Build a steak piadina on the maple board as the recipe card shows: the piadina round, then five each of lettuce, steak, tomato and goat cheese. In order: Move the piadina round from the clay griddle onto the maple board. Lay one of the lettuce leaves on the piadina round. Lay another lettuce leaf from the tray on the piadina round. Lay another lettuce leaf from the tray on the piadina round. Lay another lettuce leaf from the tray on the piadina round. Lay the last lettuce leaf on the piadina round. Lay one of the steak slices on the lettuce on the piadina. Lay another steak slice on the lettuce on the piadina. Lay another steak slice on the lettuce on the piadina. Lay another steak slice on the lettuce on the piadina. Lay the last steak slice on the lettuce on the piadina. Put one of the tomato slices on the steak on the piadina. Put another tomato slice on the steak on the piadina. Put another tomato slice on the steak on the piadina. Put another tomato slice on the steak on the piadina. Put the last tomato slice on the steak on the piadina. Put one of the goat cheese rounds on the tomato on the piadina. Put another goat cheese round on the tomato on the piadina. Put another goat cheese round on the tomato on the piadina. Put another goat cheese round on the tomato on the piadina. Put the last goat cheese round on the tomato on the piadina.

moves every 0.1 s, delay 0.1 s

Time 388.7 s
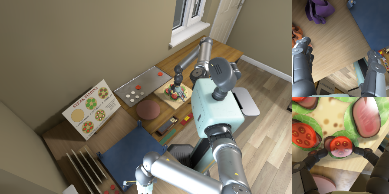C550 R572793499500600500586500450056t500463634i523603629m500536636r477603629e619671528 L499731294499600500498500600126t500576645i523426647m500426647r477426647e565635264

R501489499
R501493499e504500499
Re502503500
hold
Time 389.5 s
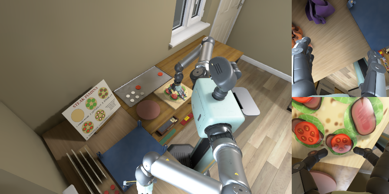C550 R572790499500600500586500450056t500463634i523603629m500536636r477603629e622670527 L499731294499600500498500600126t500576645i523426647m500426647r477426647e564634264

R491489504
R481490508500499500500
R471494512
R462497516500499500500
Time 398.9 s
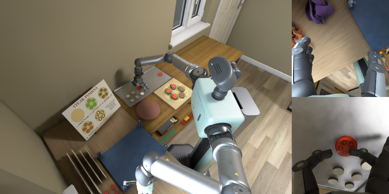C550 R483800535496600502591505459034t500474629i523601631m500525630r477601631e554700523 L499730294499600500498500600126t500576645i523426647m500426647r477426647e565634264

Rt500496500i500502498m500504500
R501498499t500492501m500508501
R501497499t500490505i500503497m500510506
R501496500
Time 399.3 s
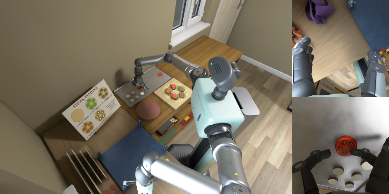C550 R483800535496600502591505459043t500469629i523601631m500530631r477602630e554700523 L499730294499600500498500600126t500576645i523426647m500426647r477426647e565634264

hold
R501497499m500501501
R501497499
R501497499
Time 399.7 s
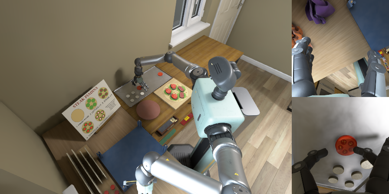C550 R483799535496600502591505459056t500463634i523600631m500536636r477602629e554700523 L499730294499600500498500600126t500576645i523426647m500426647r477426647e565634264

hold
hold
R501498500500497500500
R502499499500494500500
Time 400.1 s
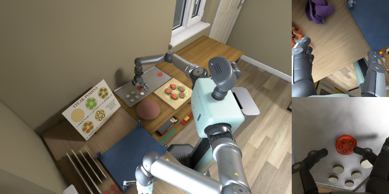C550 R483799535496600502591505459056t500463634i523600631m500536636r477602629e554700524 L499730294499600500498500600126t500576645i523426647m500426647r477426647e565634264

R502499499500490500500
R502499499501487499500
R502498499501485499500
R502499498500483499500
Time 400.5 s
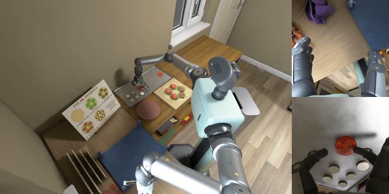C550 R484799535496600502597504475056t500463634i523600631m500536636r477602629e554699524 L499730294499600500498500600126t500576645i523426647m500426647r477426647e565634264

R503499499500482499500
R503499499501481499500
R503499498501482500500
R502499498500482500500
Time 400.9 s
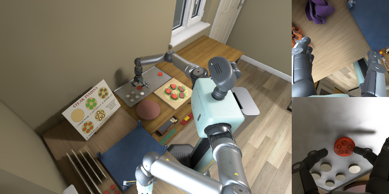C550 R485799534497600502600503503056t500463634i523600631m500536636r477602629e554699524 L499730294499600500498500600126t500576645i523426647m500426647r477426647e565634264

R502498499500482499500
R502498499500482499500
R502499498500482499500
R503499499500482499500
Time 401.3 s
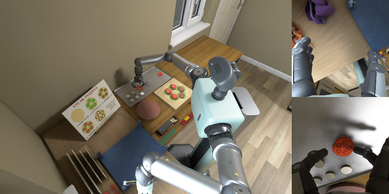C550 R485799534498600501595502530056t500463634i523600631m500536636r477602629e554698524 L499730294499600500498500600126t500576645i523426647m500426647r477426647e565634264

R503499499500481500500
R503499499500482500500
R502498498500482499500
R502498498500482499500
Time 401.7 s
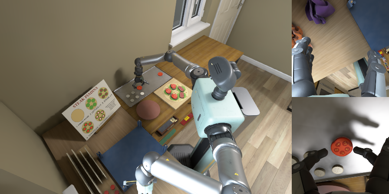C550 R486799534499600500583501556056t500463634i523600631m500536636r477602629e554698524 L499730294499600500498500600126t500576645i523426647m500426647r477426647e565634264

R502499498500482500500
R502499499500482500500
R502499499500483500500
R502499499500485499500
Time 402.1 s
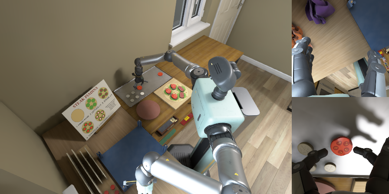C550 R486799533499600500567501575056t500463634i523600631m500536636r477602629e554697524 L499731294499600500498500600126t500576645i523426647m500426647r477426647e565634264

R502499499500488499500
R502498499500492500500
R502498499500496500500
hold
